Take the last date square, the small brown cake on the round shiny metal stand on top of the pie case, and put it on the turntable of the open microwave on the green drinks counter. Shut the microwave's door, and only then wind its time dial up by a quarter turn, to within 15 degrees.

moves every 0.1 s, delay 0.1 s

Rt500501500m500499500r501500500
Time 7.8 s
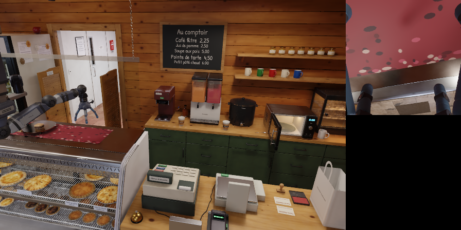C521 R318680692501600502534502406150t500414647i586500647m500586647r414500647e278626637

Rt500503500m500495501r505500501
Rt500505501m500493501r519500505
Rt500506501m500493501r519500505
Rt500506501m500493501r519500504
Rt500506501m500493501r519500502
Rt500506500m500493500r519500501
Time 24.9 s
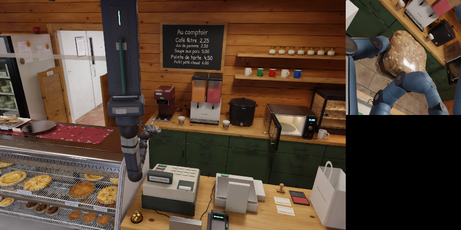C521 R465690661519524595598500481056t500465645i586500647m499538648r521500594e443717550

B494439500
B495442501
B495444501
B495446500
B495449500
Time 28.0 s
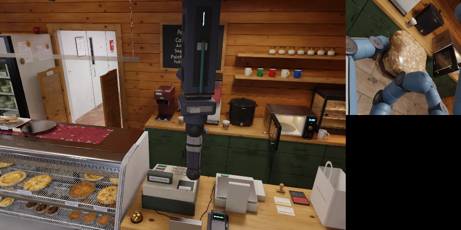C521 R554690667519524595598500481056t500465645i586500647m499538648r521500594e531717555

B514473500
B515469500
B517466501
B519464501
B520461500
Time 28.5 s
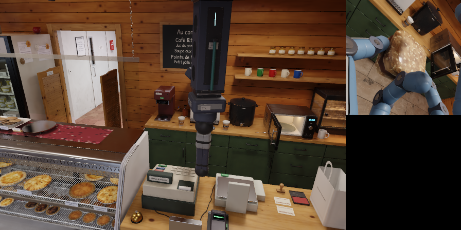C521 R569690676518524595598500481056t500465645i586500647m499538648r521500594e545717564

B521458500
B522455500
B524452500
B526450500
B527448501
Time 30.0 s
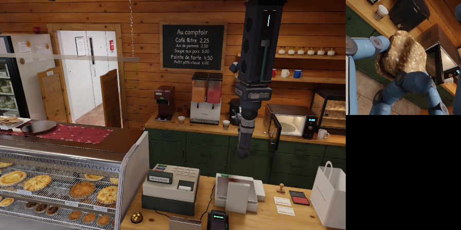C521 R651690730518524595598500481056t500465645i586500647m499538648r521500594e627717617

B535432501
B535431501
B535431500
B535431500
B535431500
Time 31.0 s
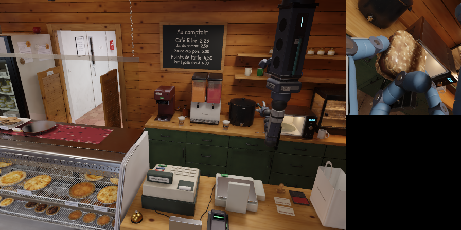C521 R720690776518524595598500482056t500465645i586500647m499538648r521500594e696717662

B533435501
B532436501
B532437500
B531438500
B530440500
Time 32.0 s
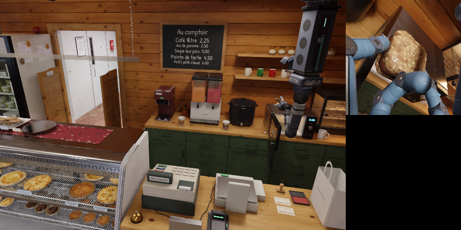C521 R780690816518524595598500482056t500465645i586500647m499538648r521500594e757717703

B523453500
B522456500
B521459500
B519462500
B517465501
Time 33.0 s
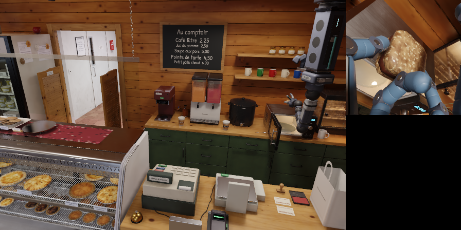C521 R817690840517524595598500482056t500465645i586500647m499538648r521500594e795717728

B509487500
B508494500
B507498500
B505499500
hold
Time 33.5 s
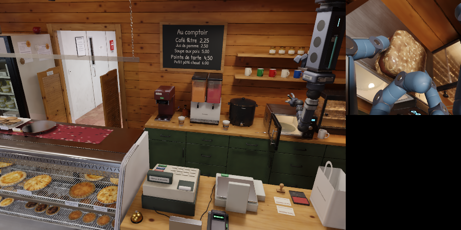C521 R821690845517524595598500482056t500465645i586500647m499538648r521500594e801717733

hold
hold
R500501500
R500504500e500504500
R500509500e500510501
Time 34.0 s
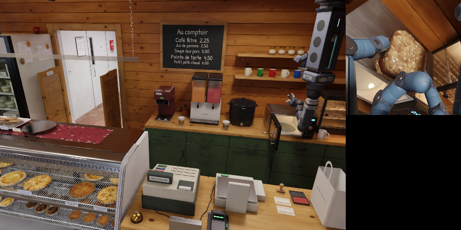C521 R821691845517524595598500482056t500465645i586500647m499538648r521500594e801717734

R500514500e500515501
R500517500e500519501
R500522500e500521499
R500526500e500522497
R500526500e499522496
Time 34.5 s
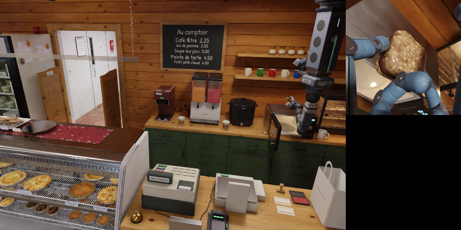C521 R821700845517524595598500482056t500465645i586500647m499538648r521500594e801725734

R500523500e500521498
R500521500e500521500
R500521500e500521500
R500520500e500521501
R500520500e500521501
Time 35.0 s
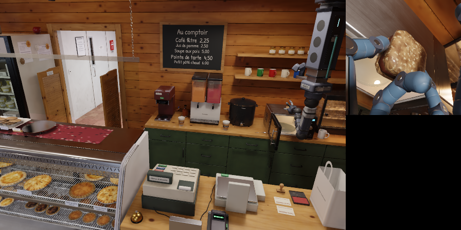C521 R821713845517524595598500482056t500465645i586500647m499538648r521500594e801736733

R500521500e500521500
R500521500e500521500
R500521500e500521500
R500520500e500521501
R500521500e500521500
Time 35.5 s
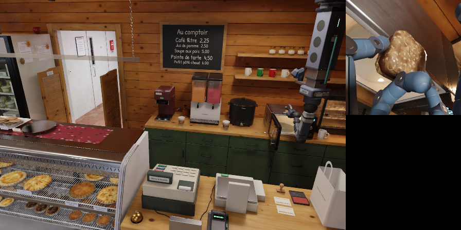C521 R821724845517524595598500482056t500465645i586500647m499538648r521500594e801748733

R500519500e500521501
R500520500e500521501
R500520500e500521501
R500521500e500521500
R500521500e500521500
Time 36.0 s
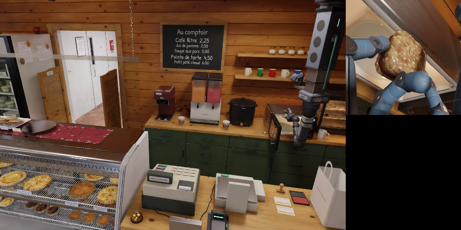C521 R821735845517524595598500482056t500465645i586500647m499538648r521500594e801759733

R500522500e500521500
R500522500e500521500
R500521500e500521500
R500520500e500521500
R500518500e500521502
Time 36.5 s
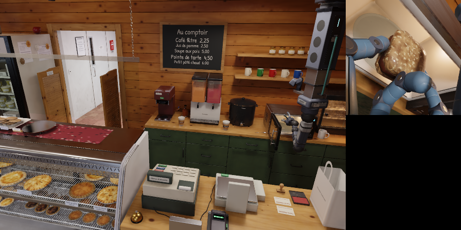C521 R821747845517524595598500482056t500465645i586500647m499538648r521500594e801770733

R500515500e501521505
R500510500e501515504
R500505500e500507502
hold
hold
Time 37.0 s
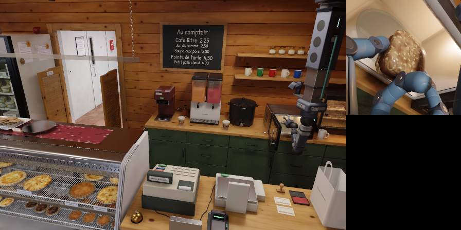C521 R821752845517524595598500482056t500465645i586500647m499538648r521500594e801779734

R501503501
R504513504498500500500
R507526507497501500500
R511538512496501501500
R513544517495501501500
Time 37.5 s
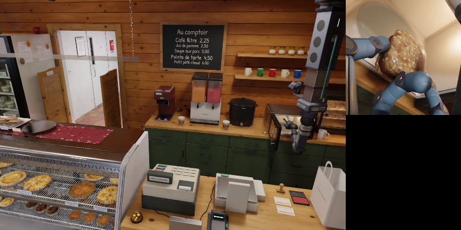C521 R823760847518527594598500481056t500465645i586500647m499538648r521500594e801779733

R516539527495501501500
R515530536495501501500
R515518543495500501500
R514510546495500501500
R514506548496500501500
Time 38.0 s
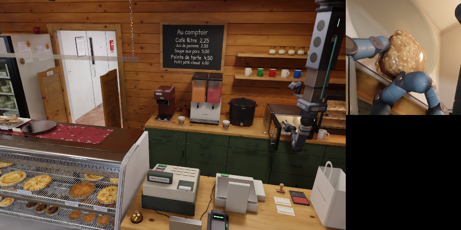C521 R831777865518536591598500480056t500465645i586500647m499538648r521500594e804777744

R514505548496500501500
R514505548496500500500
R514505547496500500500
R512507542496500501500
R510508536497500501500
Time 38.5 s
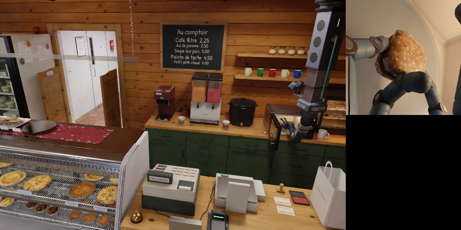C521 R839780890518543589598500480056t500465645i586500647m499538648r521500594e811765768

R506510525
R503510515499500500500
R501511508
R501508507
R500505504
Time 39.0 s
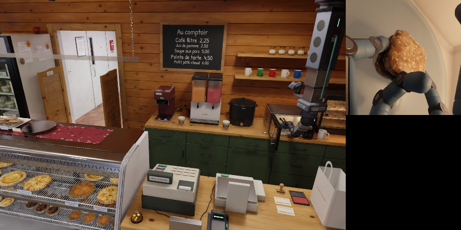C521 R842786900518545587598500480056t500465645i586500647m499538648r521500594e815755780

hold
R500502500
Rt500499502r499500501
Rt500499503r499500502
Rt500488502m500508501
Rt500485501m500511502r499500503
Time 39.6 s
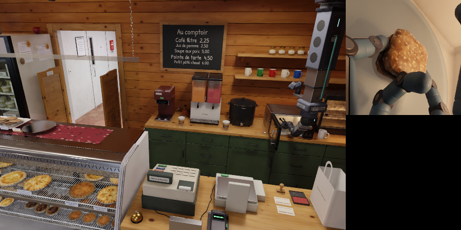C521 R842787901518545587598500480057t500463647i586500647m501537648r521500594e815754781

Rr499500502
Rt500489499m500511501r501500500
Rt500490498m500508500r501500499
Rt500493498m500507499
Rt500495499m499505498r500500499
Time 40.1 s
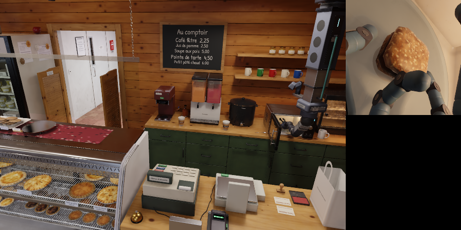C521 R842787901518545587598500480086t500447648i586500647m501549650r520500596e815754781

Rm499504498
Rm499505498
Rt500499500m500506498
hold
Rm500503499
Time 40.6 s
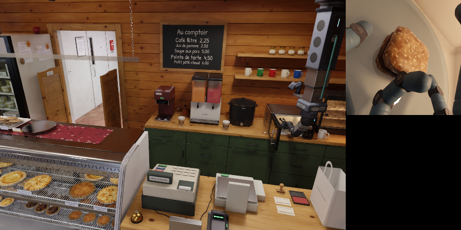C521 R842787901518545587598500480101t500440646i586500647m500558647r521500594e815754781

hold
hold
B492503500
B478508500
B463513500
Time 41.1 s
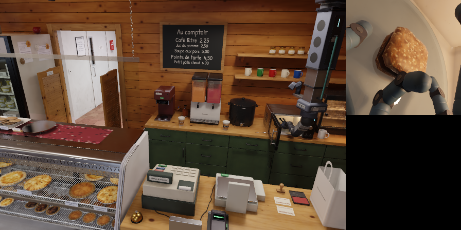C521 R842786899518545588598500480105t500440646i586500647m500561647r521500594e815754780

B452516500
B447517500
B449517500
B456515500
B467511500
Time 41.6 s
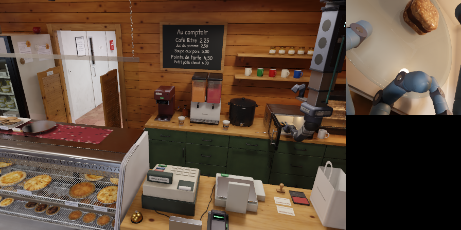C521 R836787872518545587598500480105t500440646i586500647m500561647r521500594e809754755

B483506500
hold
hold
hold
hold
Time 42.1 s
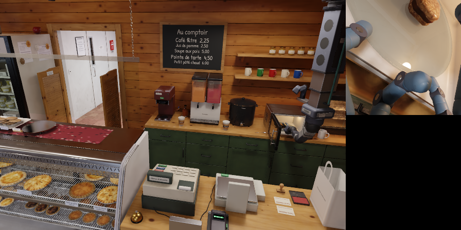C521 R835787866518545587598500480105t500440646i586500647m500561647r521500594e807754746

hold
R500499498t500502500r498500504
R498493488502500500500t500505500i496500500m500496500r466500542
R495487476504500499500t500509501i493500500m500493500r437500552
R493481463505500499500t500511501i490500500m500490500
R491475457506500499500t500511500i490500500m500488500
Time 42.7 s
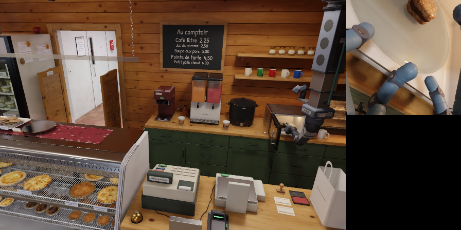C521 R834784861518543589598500480097t500445646i582500647m500558647r499500629e806759741

R490468457508500499500t500505500i490500500m500488500
R488462463509500498500t500505500i489500500m500495500
R485456474510500498500t500503500i489500500m500495500
R483452483511499498500i489500500
R482449490512499498500i489500500r499500500
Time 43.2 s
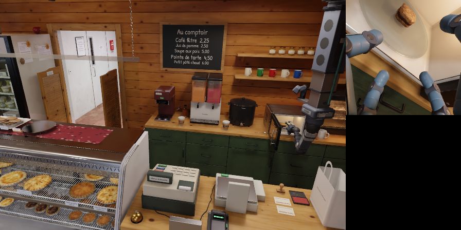C521 R827766841519530594598500480074t500456647i566500647m500546647r458500647e801772722

R482448492513499498500i489500500
R482448493512499498500i489500500
R483449493512500498500i489500500
R482449494512500498500t500502500i499500500m500497500r502500500
R481449493512499498500t500507499i494500499m500490498r510500498
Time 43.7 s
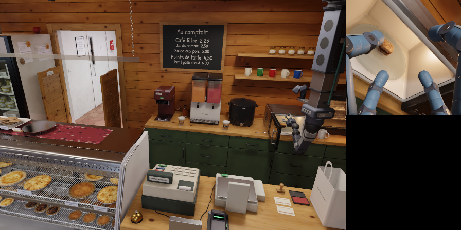C521 R819740837518510598598500482071t500457647i552500647m500543647r457500647e797772722

R480449492512499498500t500500499i495500500m499500500r499500500
R477452492511499498500t500498500m500503500
R467462491508497499500m500505501r495500501
R458473490504495499500
R450487489500494500500
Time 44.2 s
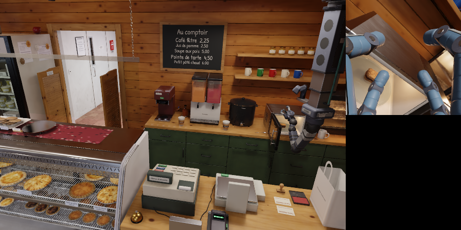C521 R805712832515488598599500485069t500457646i544500647m500542646r458500647e791770728

R446497490498493500500
R445502490497493500500
R446502490496493500500
R446503491496493500500
R448506492496495500500
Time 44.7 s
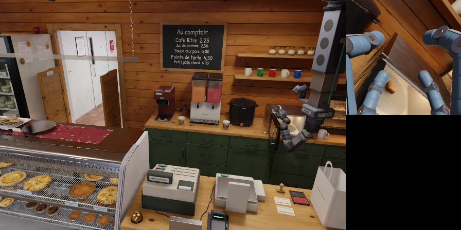C521 R776709827503491600600500497070t500457647i544500647m500543647r457500647e776767729

R455516499497501500500
R465527508498509500500
R484533515499515500500
R498534519500518500500
R505535521501519500500
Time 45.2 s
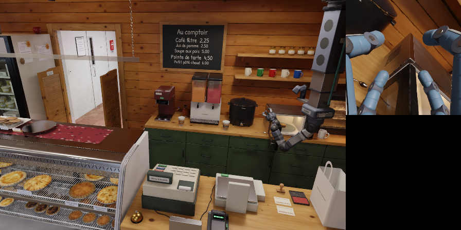C521 R756720829511496599599500489070t500457647i544500647m500543647r457500647e762765725

R505536521502519500500
R505535520502519500500
R505534520501518499500
R504528517501515499500
R503521512500511499500
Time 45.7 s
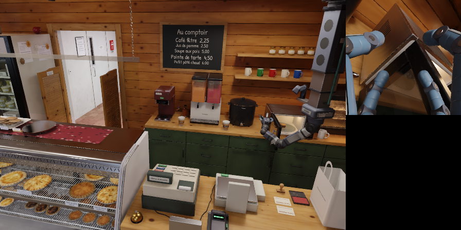C521 R760738840544493590590500456070t500457647i544500647m500543647r457500647e754758731

R502512506
R501505502499502500500
hold
hold
hold
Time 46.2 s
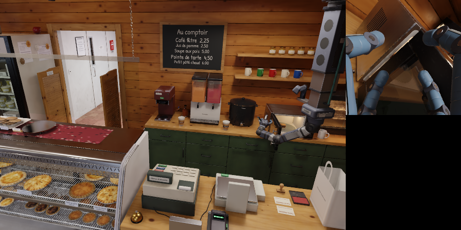C521 R761744843553492584585500447070t500457647i544500647m500543647r457500647e750750737

R500500500
R504501497
R512503492
R519506487
R522506485
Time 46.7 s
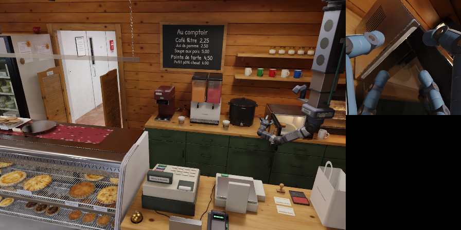C521 R764744840553492585585500447069t500457647i544500647m500542647r457500647e752753735

R525505482500500500500
R528503479500499500500m499505500
R530502477500498500500m499504500
R532501477500498500500m500501500
R536502479500498500500
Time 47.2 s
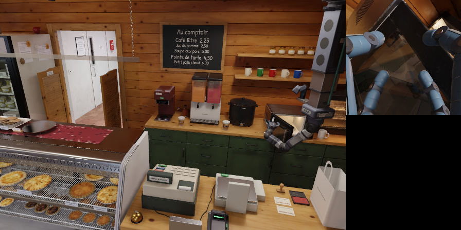C521 R778746830551493586586500449070t500457647i544500647m500543647r457500647e763766724

R540502483499497499500
R543503487498496497500
R545504492496496494500
R545504497495496491500
R543505501494495489500
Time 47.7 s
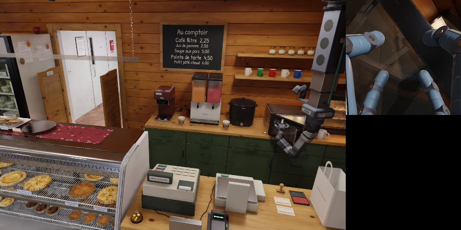C521 R800748822545495589589492455069t500457647i544500647m500542646r457500647e779775712

R540506504494495488500
R536506507494495487500
R532505509494495487500
R530506510494495488500
R527507511495495489500
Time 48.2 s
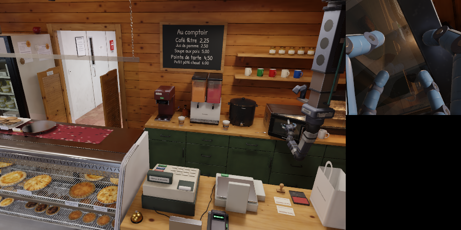C521 R820751825536496593588467465070t500457647i544500647m500543647r457500647e790778706

R525507513496495489500
R524507514496495489500
R523506514496495490500
R522506514496495490500
R520507514496495491500
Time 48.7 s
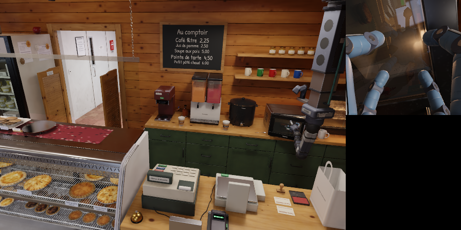C521 R833755832527498596582448476070t500457647i544500647m500543647r457500647e797777710

R519507514497495492500
R517507514498495493500
R516506514498495494500
R514506514498496495500
R512506514498496495500
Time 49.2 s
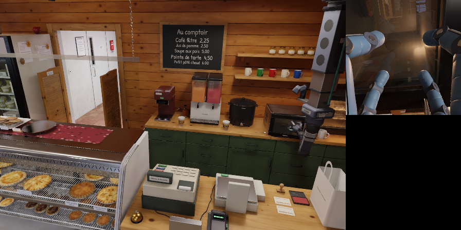C521 R842758840518500598576436486070t500457647i544500647m500543647r457500647e806773717

R510506513498496496500
R509504512498497497500
R508503511499498498500
R507504512499498498500
R507504513499497498500m497502501
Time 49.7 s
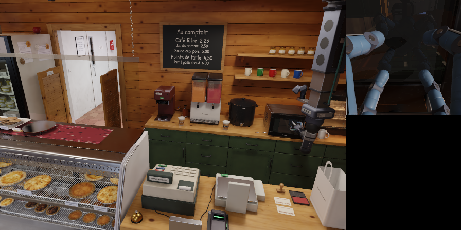C521 R847761845513501599572431491069t500457647i544500647m503542646r460499646e812769723

R507503515r495501501
R507503517499497500500m495502503
R506503517498498500500m491503503r491502502
R504501513498498500500m490503503r489502502
Rm487504504r487503503
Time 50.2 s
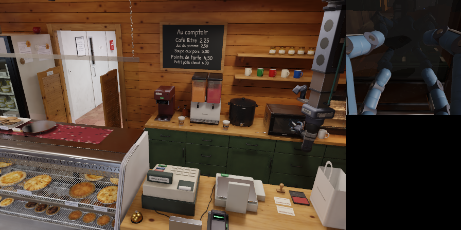C521 R849762847511500599570429492068t500457647i544500647m508541644r464499644e815766726

Rm486504504r486503503
Rm485505504r486503503
R503501506498499501500t500498500i502500499m485508504r483503503
R502501493i502500500m484509504r482503503
R503501476499500501500t500498500m486510503
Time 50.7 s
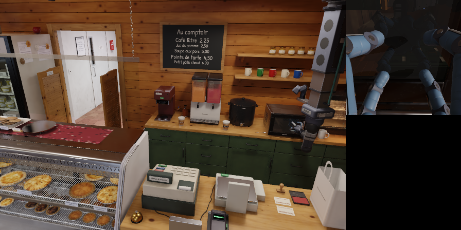C521 R849763847512501599570429492070t500456647i544500647m500543647r454501647e815767726

R505502457499501501500i501500500m497504500r499499500
R515504453499502501500m506498499r508498499
R533504466500503500500m509496498r510498499
R547504479501503500500
R553505485501503500500
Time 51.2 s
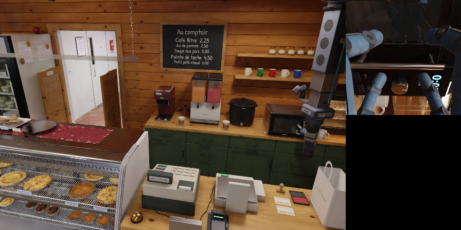C521 R859764829515502599570429490076t500455647i545500647m498547647r452500647e814773713

R553505490501503500500m501499500
R552505496501503500500
R543505503
R531503510500501500500
R517502511
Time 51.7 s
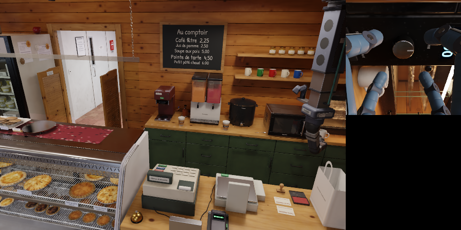C521 R885767826519500598570430486074t500455647i545500647m500545647r454500647e829766716

R506501506
R501501501
hold
hold
hold
R501500511t500502500i498500500m500498500r502500500
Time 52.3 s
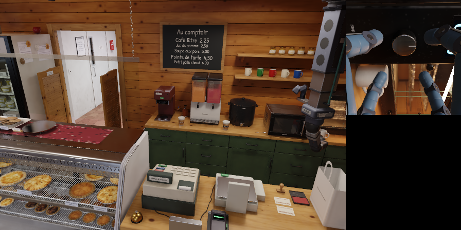C521 R888767828520500598570430486074t500455647i545500647m500545647r454500647e833762719

R503499522t500505500i495500500m500494500r505500500
R504497526t500508500i491500500m500491500r509500500
R503498522t500510500i489500500m500489500r511500500
R501499513t500511500i488500500m500488500r512500500
Rt500512500i488500500m500488500r512500500
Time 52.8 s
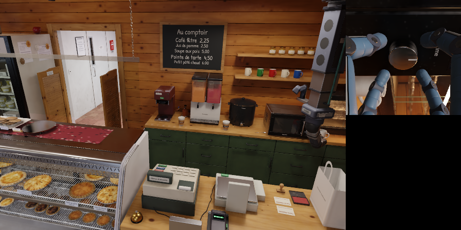C521 R889766837520500598570430486059t500462647i538500647m500538647r461500647e837755727

Rt500512500i488500500m500488500r512500500
Rt500511500i488500500r512500500
Rt500504498i493500497m500492497r508500497
Rt500512493i483500491m500480490r519500490
Rt500519489i474500484m500471483r528499483
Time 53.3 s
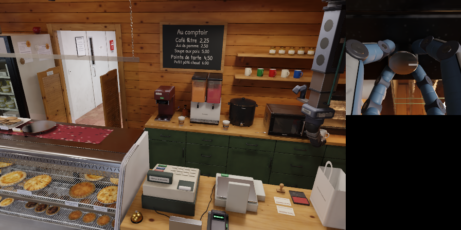C521 R889766838520500598570430486037t500474648i526500648m500527648r473501648e837754727

Rt500516492i480500489m500478488r522500488
R501500499501500506500t500516492i480500489m500478488r523500488
R501500499503500514500t500518490i477500487m500475486r526500486
R501500499505500525500t500521489i474501485m499472484r529499484
R500500499506500534500i472502484m498471483r529498483
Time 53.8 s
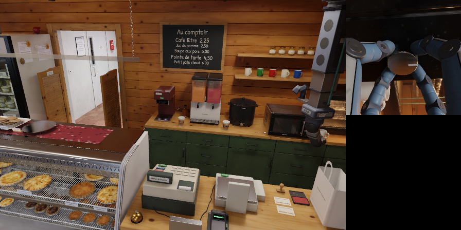C521 R889766839520500598576437485034t500474646i525499645m501524646r474501646e838753728

R500499499508500541500t500521489
R500500499509500545500r529497483
R500500499509500546500
R500499499508500546500
R500499499508500545500
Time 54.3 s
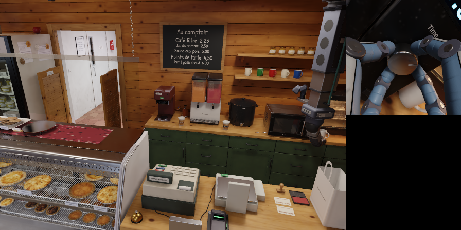C521 R889766839520500598598497480034t500474646i524499645m501524646r474501646e838753728

R500499499508500543500
R500499499507500536500
R499499499505500527500
R499499499503500515500
hold
